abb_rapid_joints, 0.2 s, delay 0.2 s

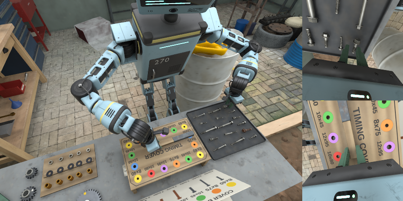R joints 95 51 -83 91 99 -72 126, 526 -239 135, 1 39 -92, 100 0 1, 21. L joints 70 60 -70 117 -117 91 -37, 393 319 46, -1 12 -99, -100 3 2, 23. Torso joints 463. Base. Camera 806 -358 838, -61 20 -77, 34 94 -2
T_ROB_R: MoveAbsJ [95.4,51.0,-82.8,90.9,99.2,-72.3,126.2], vmax, fine, tool0;
T_ROB_R: g_MoveTo 20.9;
T_ROB_L: MoveAbsJ [70.1,60.2,-70.2,117.2,-116.7,91.2,-36.8], vmax, fine, tool0;
T_ROB_L: g_MoveTo 22.6;
Set_torso [463.2];
Set_base [0.0,0.0,0.0];

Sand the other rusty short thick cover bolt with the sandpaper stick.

T_ROB_R: g_MoveTo 0.4;
T_ROB_L: MoveAbsJ [78.0,52.8,-66.6,102.5,-111.0,95.3,-47.5], vmax, fine, tool0;
T_ROB_L: g_MoveTo 30.6;
Set_base [0.1,0.0,0.0];
